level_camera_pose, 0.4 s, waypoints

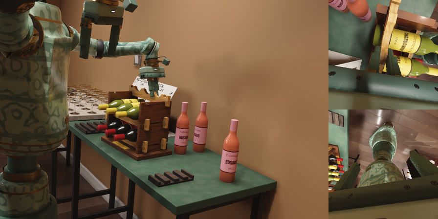R -164 44 872, -10 99 12, -41 7 -91, 110. L -23 238 1483, 18 96 -21, -78 1 -63, 14. Base. Camera 495, 2 20 98, 100 -9 0
R459511468490599512459507409110 L494560621518596479422501437014 B500500500

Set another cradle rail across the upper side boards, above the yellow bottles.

L494560621518596479422501437029
